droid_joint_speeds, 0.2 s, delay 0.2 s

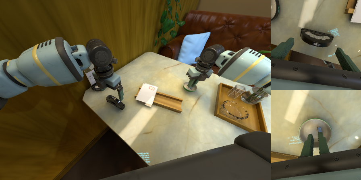R joints 106 63 -71 87 81 -92 -150, 548 -444 42, 0 -1 -100, -11 -99 1, 14. L joints 126 18 -88 90 91 -92 30, 530 43 103, 0 0 -100, -67 -74 0, 110. Torso joints 295. Base. Head -12 49. Camera 225 -16 452, 65 -13 -75, -20 -98 0

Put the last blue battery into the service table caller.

[0.00, 0.01, 0.01, 0.01, 0.00, -0.01, 0.00, 0.87, 0.00, 0.00, 0.00, 0.01, 0.00, 0.00, 0.00, 0.00, 0.000, 0.000, 0.000, 0.00, 0.00, 0.00]
